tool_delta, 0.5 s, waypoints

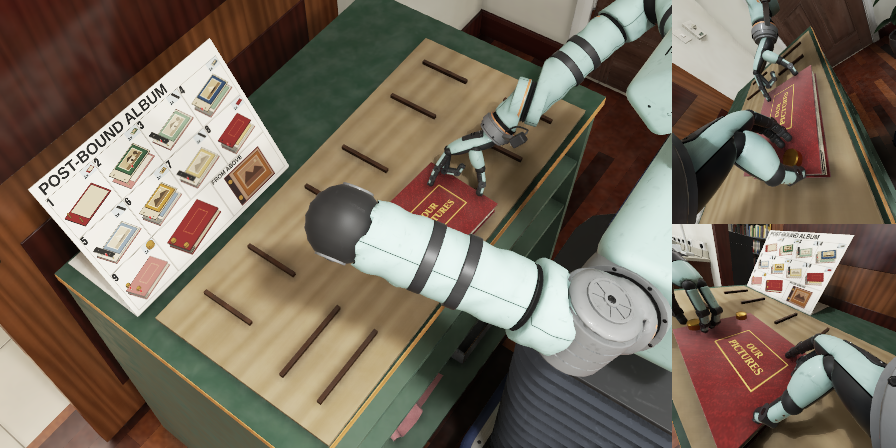R 149 1178 886, -17 82 -55, -95 1 30, 54, tips 13 -5 103, 13 87 104, 6 36 62. L 65 1171 725, 2 100 4, -17 4 -98, 37, tips 13 -14 105, 21 -64 105, 5 -64 105. Base. Camera 1226, -5 82 57, 100 6 0

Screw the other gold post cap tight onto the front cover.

R498500503499500500497t496502500i499501500m500500500 L497505503500495406501t500501500i500499499m500500500 B500500500
